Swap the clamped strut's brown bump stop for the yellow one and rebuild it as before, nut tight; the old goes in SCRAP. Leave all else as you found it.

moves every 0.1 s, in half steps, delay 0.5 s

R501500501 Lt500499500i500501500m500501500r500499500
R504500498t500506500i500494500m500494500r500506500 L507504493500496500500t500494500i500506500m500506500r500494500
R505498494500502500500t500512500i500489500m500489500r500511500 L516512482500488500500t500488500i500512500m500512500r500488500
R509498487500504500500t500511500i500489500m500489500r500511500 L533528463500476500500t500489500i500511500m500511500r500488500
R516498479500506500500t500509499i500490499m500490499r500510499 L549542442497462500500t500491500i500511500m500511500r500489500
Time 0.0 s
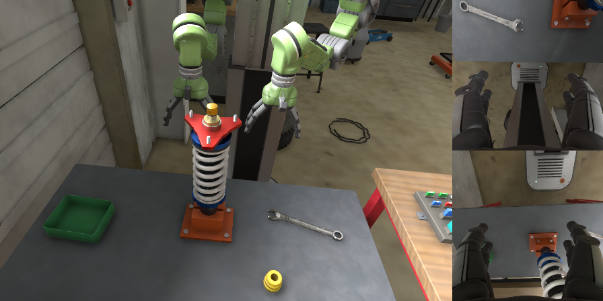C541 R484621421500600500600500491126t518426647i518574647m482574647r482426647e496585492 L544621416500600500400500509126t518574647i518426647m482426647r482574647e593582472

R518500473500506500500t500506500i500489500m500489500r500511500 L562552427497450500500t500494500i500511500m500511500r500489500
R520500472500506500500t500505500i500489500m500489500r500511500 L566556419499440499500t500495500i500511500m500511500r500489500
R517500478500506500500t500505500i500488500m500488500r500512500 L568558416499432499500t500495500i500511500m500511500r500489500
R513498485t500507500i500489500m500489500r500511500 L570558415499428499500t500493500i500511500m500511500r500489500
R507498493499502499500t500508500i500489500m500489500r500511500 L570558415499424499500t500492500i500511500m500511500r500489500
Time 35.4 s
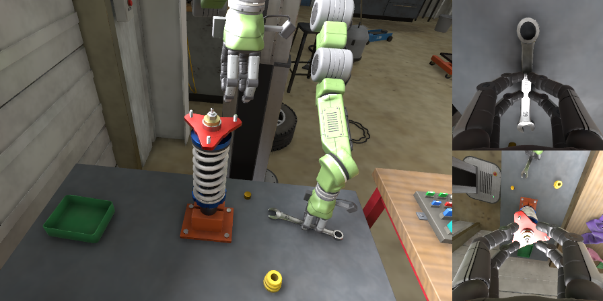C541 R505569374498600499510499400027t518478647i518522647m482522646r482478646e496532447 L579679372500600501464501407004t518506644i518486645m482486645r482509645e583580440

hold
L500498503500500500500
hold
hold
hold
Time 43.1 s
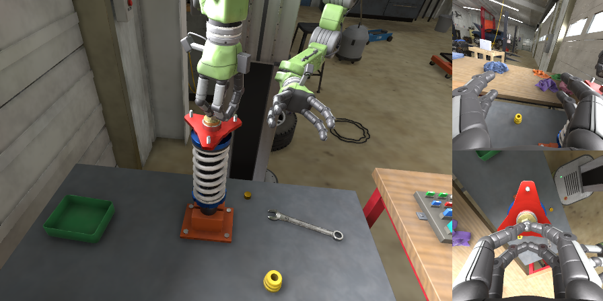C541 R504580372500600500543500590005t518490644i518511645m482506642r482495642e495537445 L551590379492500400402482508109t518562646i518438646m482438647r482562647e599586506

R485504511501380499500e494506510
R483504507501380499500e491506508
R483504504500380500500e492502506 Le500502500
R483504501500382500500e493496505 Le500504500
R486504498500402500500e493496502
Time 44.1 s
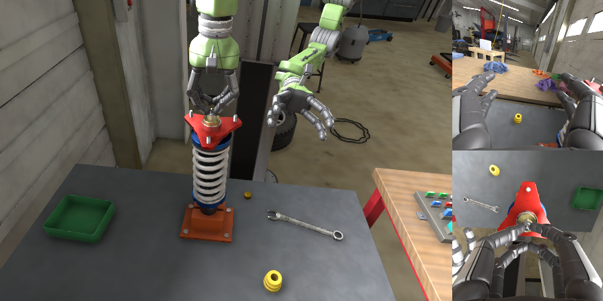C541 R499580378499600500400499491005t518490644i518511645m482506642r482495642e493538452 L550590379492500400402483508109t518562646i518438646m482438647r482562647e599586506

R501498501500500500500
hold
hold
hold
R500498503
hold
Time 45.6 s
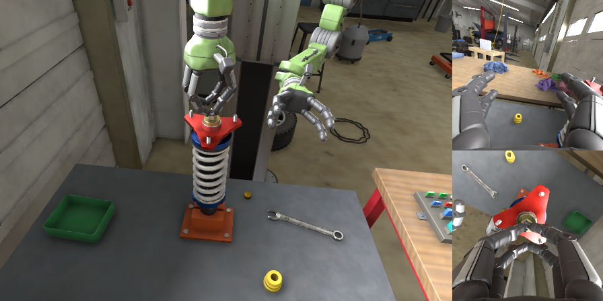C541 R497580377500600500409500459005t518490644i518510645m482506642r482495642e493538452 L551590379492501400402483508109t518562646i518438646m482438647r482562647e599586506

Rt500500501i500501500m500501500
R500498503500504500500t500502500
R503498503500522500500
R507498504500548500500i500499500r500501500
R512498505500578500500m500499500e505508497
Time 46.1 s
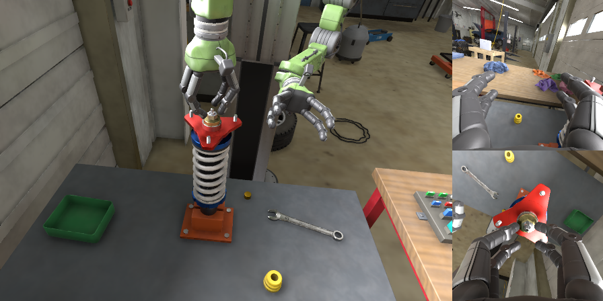C541 R498581377500600500408500460030t518477647i518522647m482522646r482478646e493539452 L551590379492501400402483508109t518562646i518438646m482438647r482562647e599586506

R516500503500602500500e507510495
R517500499500612500500e508514491 Le499502499
R517500496500614500500e508506488
R514498493500614500500e508500488
R511500491500616500500e506500487
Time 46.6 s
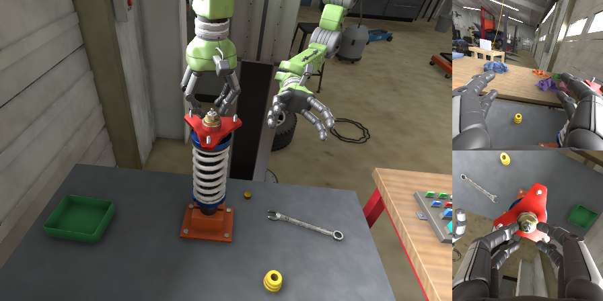C541 R499581378500600500402500483028t518478647i518522647m482522646r482478647e493540451 L551590379492501400402483508109t518562646i518438646m482438647r482562647e599586506

R508500488500616500500e506500484 Le499500499
R506498487500614500500e505496483
R503498487500614500500e502498483 Le499498499
R501500487500616500500e502496483
R496500486500616500500e499498483 Le499498499
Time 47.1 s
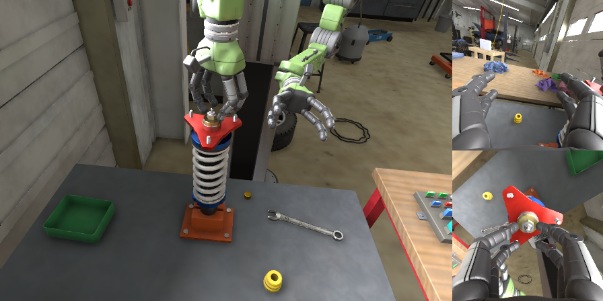C541 R502581376500600500425500566028t518478647i518522647m482522646r482478647e495541450 L551590379492501400402483508109t518562646i518438646m482438647r482562647e599587506

R491498486500614500500e498496485
R488500489500614500500e494498489
R487500491500614500500e495500490
R484500494500616500500e494504492 Le499500499
R481498497500616500500e493500493
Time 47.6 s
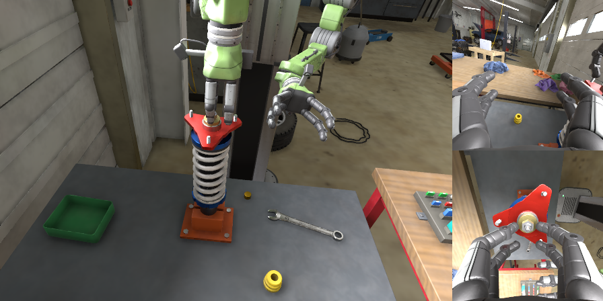C541 R504581373500600500518499598028t518478647i518522647m482522646r482478647e496541446 L551590379492501400402483508109t518562646i518438646m482438647r482562647e599586506

R483498501500614500500e493498499
R483500504500614500500e493502502
R484500510500616500500e493502505
R484500512500616500500e493502507
R485498514500614500500e495502509
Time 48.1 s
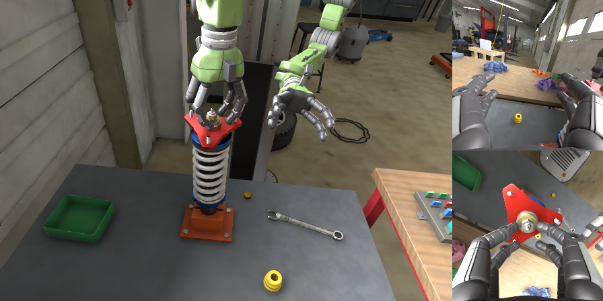C541 R501582369500600500597500526028t518478647i518522647m482522646r482478647e494540443 L551590379492501400402483508109t518562646i518438646m482438647r482562647e599586506

R488500516500614500500e495504509
R493498517500614500500e498504511
R497500519500610500500e498506511
R498500517500590500500e499504510
R499500513500564500500e500500506 Le500506500
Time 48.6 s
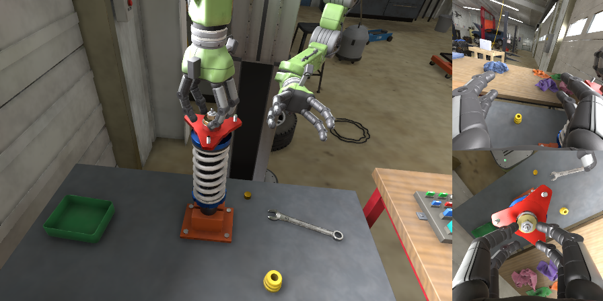C541 R496582370500600500572500431028t518478647i518522647m482522646r482478647e492541445 L551590379492501400402483508109t518562646i518438646m482438647r482562647e599586506

R499500507500534500500
R500498503
R500496503500502500500
R500498503
Rt500504499i500497500m500497500r500503500
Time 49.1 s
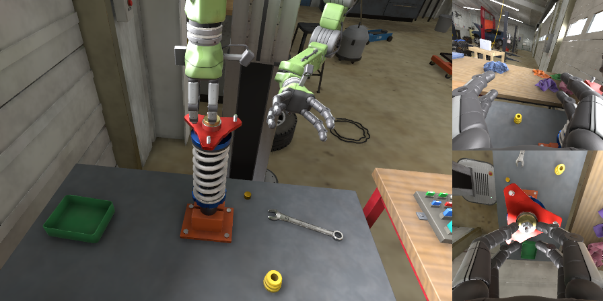C541 R495582374500600500490500401028t518478647i518522647m482522646r482478647e492542448 L551590379492501400402483508109t518562646i518438646m482438647r482562647e599586506

R500498503500496500500t500506499i500495500m500496500r500505500
R500496503503494500500i500495500m500496500r500505500
Rt500504500i500495500m500496500r500505500
R500498503500500500500t500499500i500495500m500496500r500505500
Rm500496500r500504500
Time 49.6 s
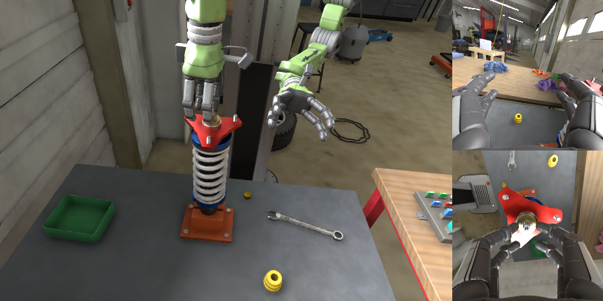C541 R495582374500600500480500402026t518479647i518521647m482521646r482479647e492542448 L551590379492501400402483508109t518562646i518438646m482438647r482562647e599586506

Rt500502499i500498499m500499499r500502499
R500500503t500509497i500489495m500491496r500510495
R500500503500494500500t500515494i500480490m500483492r500518491
R500498500500476500500t500517493i500476488m500480490r500520490
R500498494500454500500m500486493r500514493
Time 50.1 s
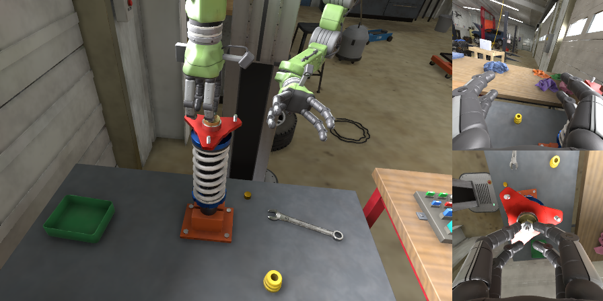C541 R495582374500600501482500402018t518482646i518516647m482515646r482486647e492541448 L551590379492501400402483508109t518562646i518438646m482438647r482562647e599586506

R501498490500422500500i500476489
R503498487500398500500
R506498487499388499500e503486487
R511498488499386499500e505494488
R514498491499384499500e508500488
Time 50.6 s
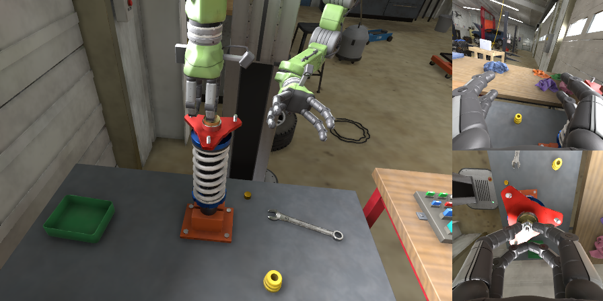C541 R495582374500600501493501400013t519485646i518514646m482507642r482496642e492541448 L551590379492501400402483508109t518562646i518438646m482438647r482562647e599586506

R515498495499384501500e508502491 Le499500499
R515498498499384501500e508500494
R517498499500384500500e507498495
R517498505500384500500e507502498
R516498509500386500500e506500502
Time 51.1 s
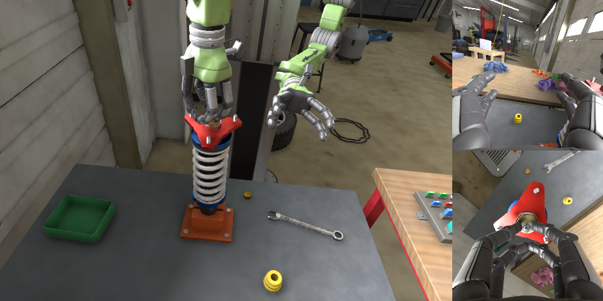C541 R497582370500600500581500442013t519485646i518514646m482507642r482496642e493537445 L551590379492501400402483508109t518562646i518438646m482438647r482562647e599586506

R515498510499386499500e505498507
R512498513499384499500e505500507
R510498516500384500500e503506508
R508498518500384500500e503504508
R505498518500384500500e501502511
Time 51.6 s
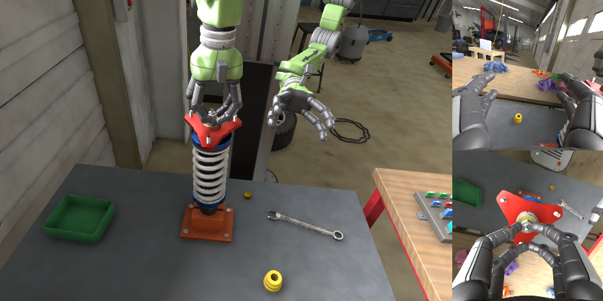C541 R501582369499600500595501530013t519485646i518514646m482507642r482496642e494537444 L551590379492501400402483508109t518562646i518438646m482438647r482562647e599586506

R500498518500384500500e499502513
R497498519500384500500e498504511
R494498519500384500500e497504513
R491498516500384500500e495502512
R488498513500384500500e494500510
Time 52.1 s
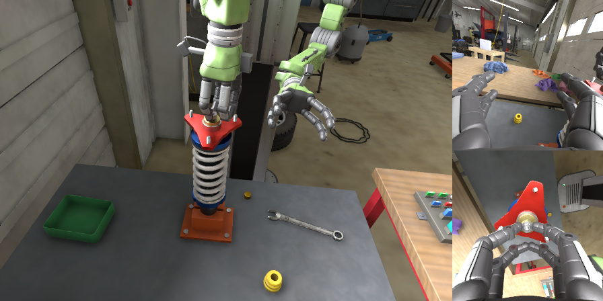C541 R504582372500600500524500597013t519485646i518514646m482507642r482496642e496538447 L551590379492500400402482508109t518562646i518438646m482438647r482562647e599586506

R485498511500384500500e493500507
R484498510500384500500e493502505
R482498505500384500500e492498503
R483498501500390500500e492496501
R487498499500410500500
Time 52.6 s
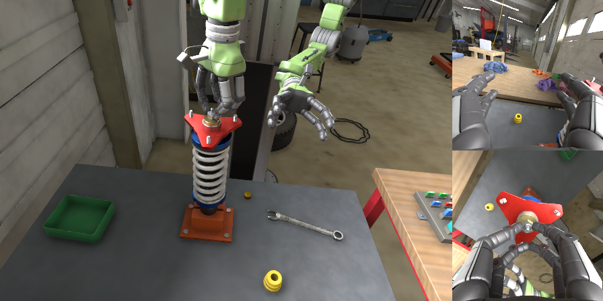C541 R502581377500600500422500563013t519485646i518515646m482507642r482496642e495539451 L551590379492500400402483508109t518562646i518438646m482438647r482562647e599586506

R490498499500434500500
R494498500500464500500
Rt499516493i501476489
Ri501476489
Ri501476489
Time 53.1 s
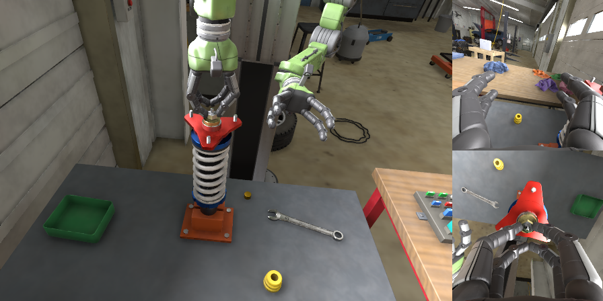C541 R499581378500600501402500479013t519485646i518514646m482507642r482496642e493539452 L551590379492501400402483508109t518562646i518438646m482438647r482562647e599586506

Rt500512495i501483493m500490496r500509496
R500498503499502499500t500503499i500495498m500497499r500503499
R500498503499504499500t500499500i500501500m500501500r500499500
Rt500499500i500501500m500501500r500499500
Rt500498500i500501500m500502500r500498500
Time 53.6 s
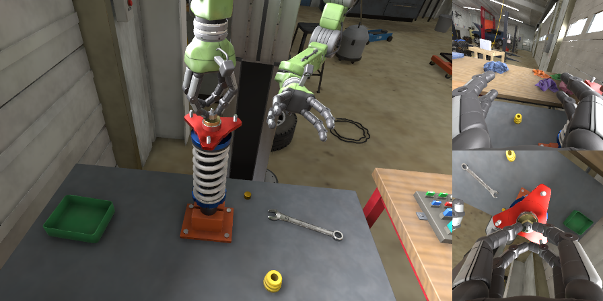C541 R498581377500600501409500458013t518485646i518514646m482507642r482496642e493537452 L551590379492501400402483508109t518562646i518438646m482438647r482562647e599586506

Rt500498500i500502500m500502500r500498500
R500500503t500496500i500504500m500504500r500496500
Rt500498500m500503500r500497500
R500498503500506500500m500506502r500492502
R503498503500524500500t500499500m500507503r500491503
R507498504500550500500i500501500m500507503r500491503
R514500505500582500500m500506502r500493502
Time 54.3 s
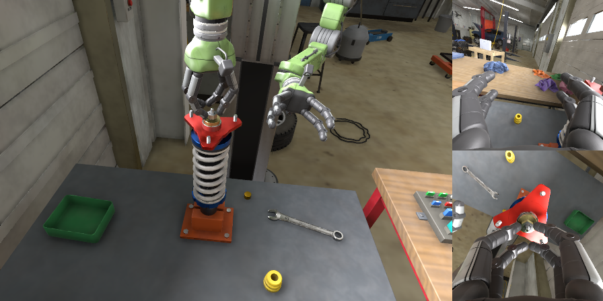C541 R498581377501600500408501460020t519482646i518518647m482510643r482493643e492537452 L551590379492501400402483508109t518562646i518438646m482438647r482562647e599586506

R517500505500608500500
R518498500500620500500
R517498496500622500500e508508488
R514498491500622500500m500501500e508494488 Le500506500
R511498488500622500500e506492487
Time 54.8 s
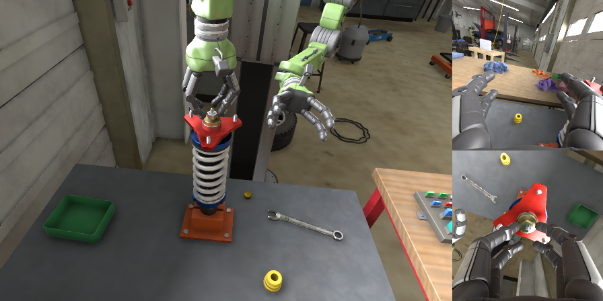C541 R499581378501600500401501484026t519479646i518521647m482518646r482482646e493540452 L551590379492501400402483508109t518562646i518438646m482438647r482562647e599586506

R509500487500622500500e505494483
R506498484500622500500e505494483
R502500486500622500500e502498480
R496498486500622500500e500502482 Le499500499
R492498485500622500500e499498483
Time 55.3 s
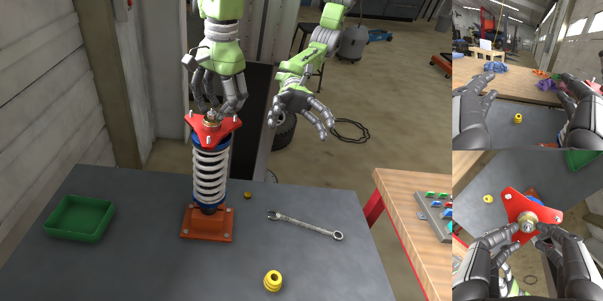C541 R503581376500600500438500578026t519479646i518521647m482521647r482479646e495542449 L551590379492501400402483508109t518562646i518438646m482438647r482562647e599586506

R488498487499622499500e496492486
R487500491500622500500e495498488
R484498494500624500500e492500491
R481498497500624500500e494500492
R482498500500622500500e493498496
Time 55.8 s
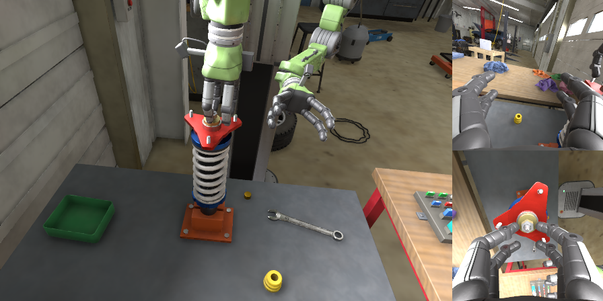C541 R504582372500600500530500595026t519479646i518521647m482521647r482479646e496541446 L551590379492501400402482508109t518562646i518438646m482438647r482562647e599587506

R482500505500622500500e493500499
R482498508500622500500e492502503
R484498512500622500500e492502506
R487498515500622500500e495502509
R488498519500622500500e495502512
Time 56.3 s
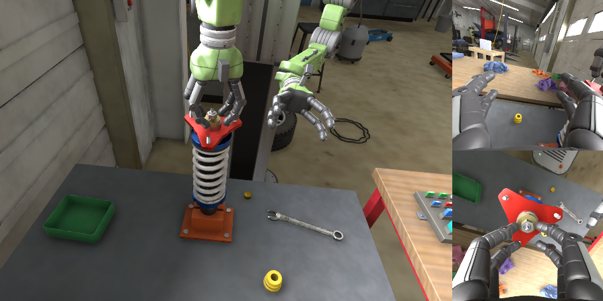C541 R500581369500600500599500516026t519479646i518521647m482521647r482479646e494540443 L551590379492501400402482508109t518562646i518438646m482438647r482562647e599586506

R491500519500616500500e497504513
R495498517500596500500e498504509
R499498513500568500500e499500507
R501498508500536500500e500498503
hold
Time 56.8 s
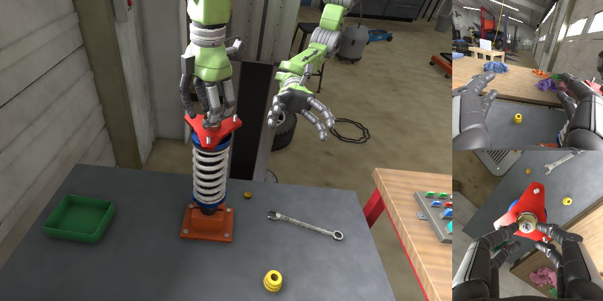C541 R496581371500600500551500414026t519479646i518521647m482521647r482479646e492541445 L551590379492501400402483508109t518562646i518438646m482438647r482562647e599586506

R500500503
hold
Rt500503500i500496500m500497500r500502500
R500500500500498500500t500504500i500495500m500495500r500504500
R500500500500496500500t500504500i500495500m500495500
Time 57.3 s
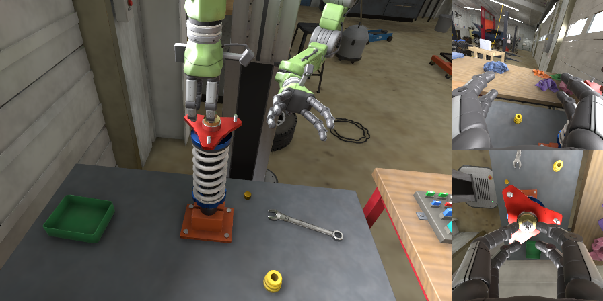C541 R495581374500600500491500400026t519479646i518521647m482521647r482479646e492541448 L551590379492500400402483508109t518562646i518438646m482438647r482562647e599586506

Rt500504500i500495500m500495500r500504500
Rt500499500i500495500m500495500r500504500
Rt500499500r500504501
Rt500504499i500494498m500495498r500504499
Rt500512496i500485493m500487494r500512494
R500498503500496500500t500517493i500477489m500480490r500519490
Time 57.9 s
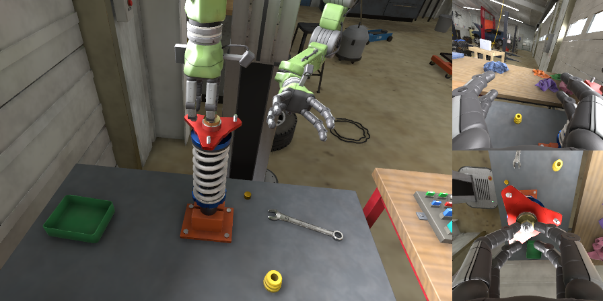C541 R495582374500600501492501400018t519482646i518517647m482517647r482483646e492541447 L551590379492501400402483508109t518562646i518438646m482438647r482562647e599586506

R500498500500476500500t500518493i500476488m500482491r500518491
R500498494500450500500t500518493i500475488m500486493
R502496491500416500500
R506496487497392500500
R509498487499380499500i500475488e505490488
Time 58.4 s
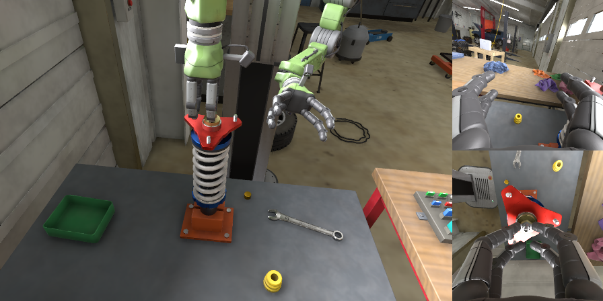C541 R495582373500600501493501400014t519483646i518514646m482506643r482492643e492541447 L551590379492501400402483508109t518562646i518438646m482438647r482562647e599586506

R512498489500378500500e505496486
R515498492500378500500e508498488
R515498495499378499500e507498493
R517498499499378499500e507498495
R517498502497378500500e508500499
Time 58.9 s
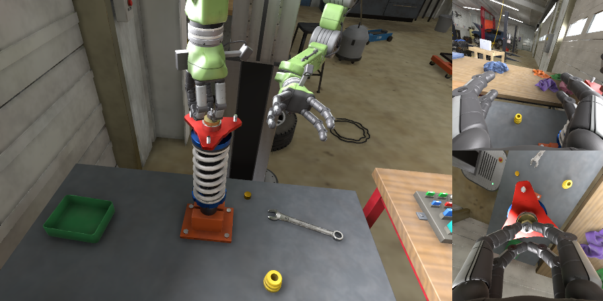C541 R496582371500600500546500411013t519484647i518513647m482505643r482494643e492538446 L551590379492501400402483508109t518562646i518438646m482438647r482562647e599586506

R516498506499376501500e509502502
R515498510500376500500e506502505
R512498513500378500500e505504507
R510498516500378500500e504506511
R505498518500378500500e502504513
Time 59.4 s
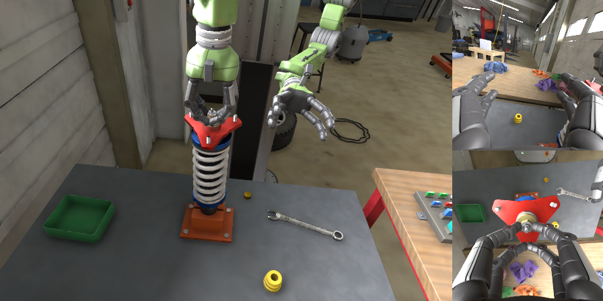C541 R500581369500600500600500499013t519484647i518514647m482505643r482494643e494537444 L551590379492501400402482508109t518562646i518438646m482438647r482562647e599586506

R503498518500376500500e501502514
R500498518500376500500e498502514
R494498519500378500500t499515493i501475488r500513494e497502516
R491498516500378500500e495504514
R488498516500376500500i501476488m500488494e494504513
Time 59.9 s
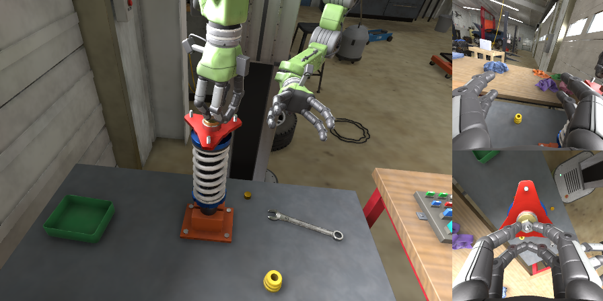C541 R504581372500600500537500593013t519485647i518514647m482505643r482494643e496538447 L551590379492500400402483508109t518562646i518438646m482438647r482562647e599586506

R485498514500376500500e494502510
R484498510500376500500e492500509
R482498505500378500500i501475488m500487493e490494505 Le500502500
R482498503500384500500e492498501
R484498500500404500500t500516493i501474487m500486493r500514493
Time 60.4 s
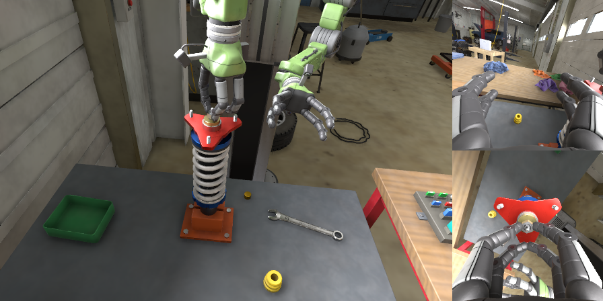C541 R503581376500600500444500583013t519486646i518515647m482505643r482494643e495539450 L551590379492500400402483508109t518562646i518438646m482438647r482562647e599586506

R490498499500430500500
R494498500500462500500
hold
hold
Ri501475488m500487493r500513493
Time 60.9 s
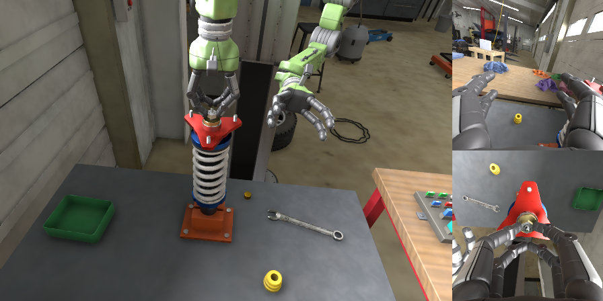C541 R499581378500600500402500481013t518485646i518514647m482505643r482494643e493538452 L551590379492500400402483508109t518562646i518438646m482438647r482562647e599586506

R501498501500502500500t500508497i501488495m500494497r500507497
R501498501500504500500t500499500i500499500m500500501r500500501
Ri500501500m500501500r500499500
Rt500499500i500501500m500501500r500498500
Rt500498499i500502499m500502499r500498499
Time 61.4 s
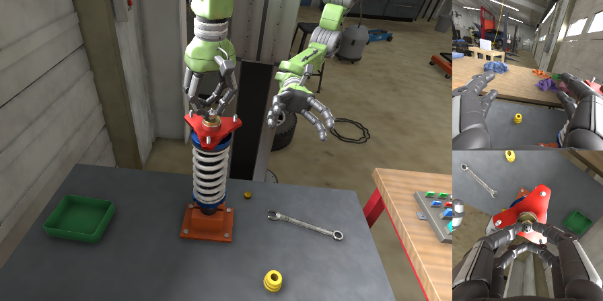C541 R498581377500600501409500458013t519485647i518514647m482505643r482494643e493537452 L551590379492501400402483508109t518562646i518438646m482438647r482562647e599586506

Rt500497500i500503500m500503500r500497500
Rt500495500i500506500m500510502r500492502
R499498504499504499500t500497500i500504500m500511503r500490503
R502500504499522499500m500510503r500491503
R506500505500546500500m500507502
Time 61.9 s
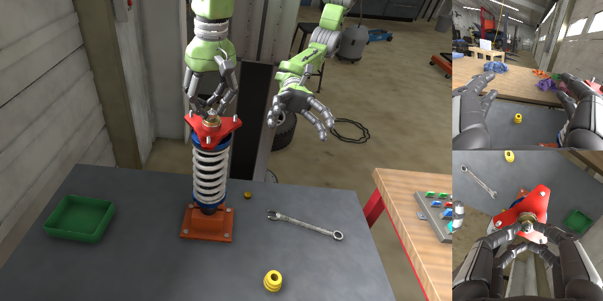C541 R498581377500600501408500460018t519483647i518517647m482507643r482491643e493537452 L551590379492501400402483508109t518562646i518438646m482438647r482562647e599586506

R513498503500580500500r500497501
R517498502500606500500r500498500
R518500500500618500500
R517500496500622500500e508508488
R515498492500622500500e508496488
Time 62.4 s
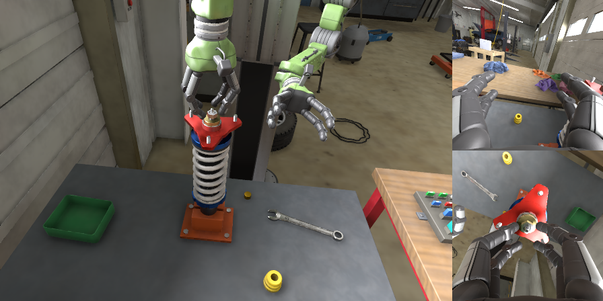C541 R498581377500600500403500475027t519479646i518522647m482519646r482481646e493538452 L551590379492501400402483508109t518562646i518438646m482438647r482562647e599586506

R512498489500622500500e506494487
R508498488500622500500e505498483
R505498486500622500500e503496481
R500498484500622500500e502496483
R498498485500622500500e499494483
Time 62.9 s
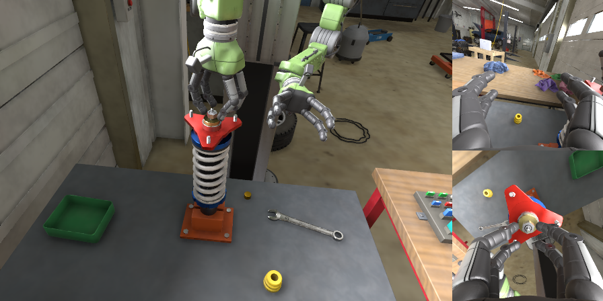C541 R502581376500600500421500561027t519479646i518522647m482521647r482479646e495542450 L551590379492500400402482508109t518562646i518438646m482438647r482562647e599586506

R493498486500622500500e498496485
R491498486500622500500e496496486
R485500490500624500500e495498488
R483500493500624500500e492500491
R481498497500622500500e493502493
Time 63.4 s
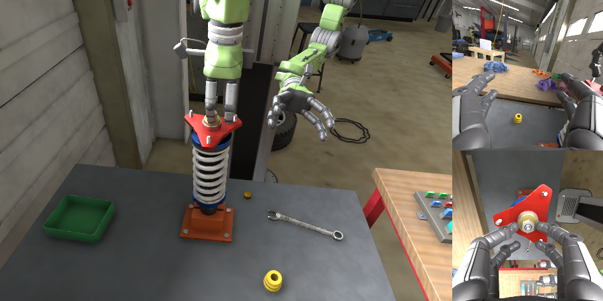C541 R504581372500600500528500596027t519479646i518522647m482521647r482479646e496541445 L551590379492501400402483508109t518562646i518438646m482438647r482562647e599586506

R482498500499622501500e493500496
R482498505499622501500e493498502
R482498508500622500500e492498503
R484498512500622500500e492502506
R485500514500622500500e493504507
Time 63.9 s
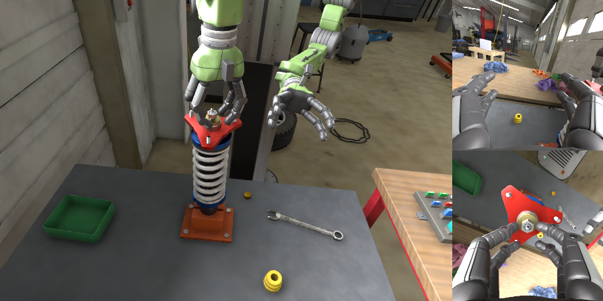C541 R500581369500600500598500519027t519479646i518522647m482521647r482479646e494540443 L551590379492501400402483508109t518562646i518438646m482438647r482562647e599587506

R488500516500622500500e495506512
R491498519500618500500e497504513
R497498519500598500500e498502511
R499498513500572500500e499502510
R501500508500540500500e499502504
